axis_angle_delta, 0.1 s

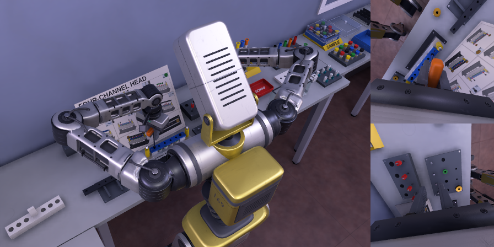R 407 -288 172, 0 0 -100, -100 -3 0, 27. L 345 72 200, 0 0 -100, 89 46 0, 15. Base. Camera -383 428 1216, 54 -37 -76, -53 -84 3

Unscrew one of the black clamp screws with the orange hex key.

right position: 0.0 0.0 0.0
left position: 0.1 0.1 0.0; rotation: 0.00 0.00 -1.00 28.9; gripper: 0.0
base: 0.0 0.0 0.0
